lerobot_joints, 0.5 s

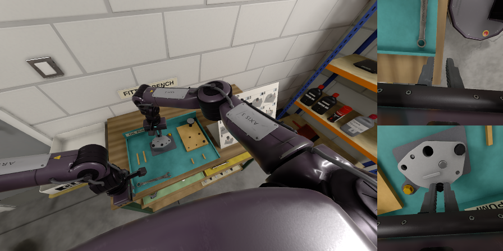R joints 84 -6 -107 47 -73 6 -28, 557 30 885, 0 0 -100, 12 99 0, 11. L joints 97 49 -125 134 -65 -17 -95, 292 180 898, 0 0 -100, -100 -9 0, 20. Torso joints 788. Base. Camera 128 -19 1491, 58 -18 -79, -29 -96 0
{"right_j1.pos": 83.6, "right_j2.pos": -6.0, "right_j3.pos": -107.3, "right_j4.pos": 46.9, "right_j5.pos": -73.1, "right_j6.pos": 6.4, "right_j7.pos": -28.4, "right_grip.pos": 10, "left_j1.pos": 96.7, "left_j2.pos": 48.6, "left_j3.pos": -124.5, "left_j4.pos": 134.0, "left_j5.pos": -64.9, "left_j6.pos": -16.8, "left_j7.pos": -94.6, "left_grip.pos": 18, "t1.pos": 787.6, "forward.pos": 0.0, "left.pos": 0.0, "turn_left.pos": 0.0}

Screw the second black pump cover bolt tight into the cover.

{"right_j1.pos": 83.2, "right_j2.pos": -6.6, "right_j3.pos": -106.9, "right_j4.pos": 45.5, "right_j5.pos": -73.5, "right_j6.pos": 6.5, "right_j7.pos": 30.8, "right_grip.pos": 0, "left_j1.pos": 96.9, "left_j2.pos": 48.8, "left_j3.pos": -124.4, "left_j4.pos": 134.1, "left_j5.pos": -65.1, "left_j6.pos": -16.5, "left_j7.pos": -94.7, "left_grip.pos": 18, "t1.pos": 785.5, "forward.pos": 0.0, "left.pos": 0.0, "turn_left.pos": 0.0}
